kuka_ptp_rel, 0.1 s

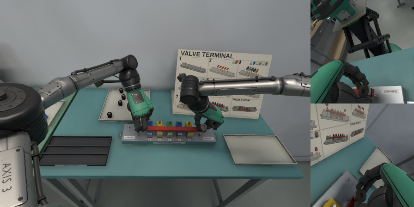R joints 112 10 -110 90 89 -106 153, 477 -46 94, 0 1 -100, 20 -98 -1, 20, tips 13 29 124, 24 63 125, 6 65 125, -10 43 56, -22 42 51. L joints 106 40 -108 74 133 -99 -120, 476 204 92, -1 -2 -100, 88 48 -1, 20, tips 16 -29 124, 24 -65 126, 6 -65 125, -10 -43 55, -22 -42 51. Torso joints 243. Base. Camera 121 160 535, 73 -3 -68, -1 -100 4

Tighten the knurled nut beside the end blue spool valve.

R: PTP_REL {A1 0.68, A2 -1.92, A3 -2.38, A4 -4.33, A5 6.24, A6 0.13, A7 5.56}
R: GRIP(5.1)
L: PTP_REL {A1 0.01, A2 -2.11, A3 -0.35, A4 -0.43, A5 -2.85, A6 -2.91, A7 -7.09}
L: GRIP(5.5)
SET_torso({t1 0.8})
